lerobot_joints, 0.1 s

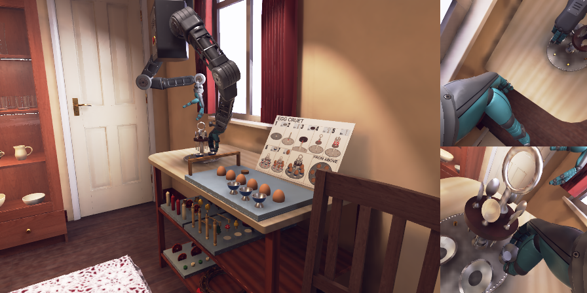R joints 30 37 -97 93 -118 26 134, 216 -48 59, -1 0 -100, -17 99 0, 43, tips 15 17 125, 24 76 125, 6 75 125, -10 42 59. L joints -39 19 -7 138 9 -104 12, 143 241 243, -70 11 -71, -71 5 70, 96, tips 15 12 123, 21 -106 124, 4 -106 125, -13 -107 122. Torso joints 674. Base. Camera -224 -1690 436, 27 94 -21, 96 -28 -1
{"right_j1.pos": 30.2, "right_j2.pos": 37.3, "right_j3.pos": -97.0, "right_j4.pos": 93.4, "right_j5.pos": -117.7, "right_j6.pos": 25.7, "right_j7.pos": 134.1, "right_grip.pos": 45, "right_thumb_x.pos": 15.3, "right_thumb_y.pos": 17.0, "right_thumb_z.pos": 124.6, "right_index_x.pos": 23.6, "right_index_y.pos": 75.7, "right_index_z.pos": 125.3, "right_middle_x.pos": 6.0, "right_middle_y.pos": 75.2, "right_middle_z.pos": 125.3, "right_ring_x.pos": -9.8, "right_ring_y.pos": 42.0, "right_ring_z.pos": 59.2, "left_j1.pos": -38.9, "left_j2.pos": 18.6, "left_j3.pos": -7.2, "left_j4.pos": 137.8, "left_j5.pos": 9.1, "left_j6.pos": -104.1, "left_j7.pos": 12.2, "left_grip.pos": 100, "left_thumb_x.pos": 15.1, "left_thumb_y.pos": 12.0, "left_thumb_z.pos": 123.1, "left_index_x.pos": 21.1, "left_index_y.pos": -105.7, "left_index_z.pos": 124.2, "left_middle_x.pos": 4.0, "left_middle_y.pos": -106.2, "left_middle_z.pos": 125.3, "left_ring_x.pos": -12.5, "left_ring_y.pos": -106.9, "left_ring_z.pos": 121.6, "t1.pos": 673.9, "forward.pos": 0.0, "left.pos": 0.0, "turn_left.pos": 0.0}

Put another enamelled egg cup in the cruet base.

{"right_j1.pos": 30.0, "right_j2.pos": 36.9, "right_j3.pos": -97.2, "right_j4.pos": 92.4, "right_j5.pos": -117.2, "right_j6.pos": 25.1, "right_j7.pos": 133.4, "right_grip.pos": 29, "right_thumb_x.pos": 16.2, "right_thumb_y.pos": 23.1, "right_thumb_z.pos": 124.2, "right_index_x.pos": 23.2, "right_index_y.pos": 72.2, "right_index_z.pos": 124.9, "right_middle_x.pos": 6.3, "right_middle_y.pos": 73.2, "right_middle_z.pos": 124.8, "right_ring_x.pos": -9.8, "right_ring_y.pos": 42.0, "right_ring_z.pos": 59.1, "left_j1.pos": -38.9, "left_j2.pos": 18.6, "left_j3.pos": -7.1, "left_j4.pos": 137.8, "left_j5.pos": 9.2, "left_j6.pos": -104.1, "left_j7.pos": 12.2, "left_grip.pos": 100, "left_thumb_x.pos": 15.0, "left_thumb_y.pos": 11.9, "left_thumb_z.pos": 123.1, "left_index_x.pos": 21.1, "left_index_y.pos": -105.6, "left_index_z.pos": 124.2, "left_middle_x.pos": 4.0, "left_middle_y.pos": -106.2, "left_middle_z.pos": 125.3, "left_ring_x.pos": -12.6, "left_ring_y.pos": -106.9, "left_ring_z.pos": 121.5, "t1.pos": 674.0, "forward.pos": 0.0, "left.pos": 0.0, "turn_left.pos": 0.0}
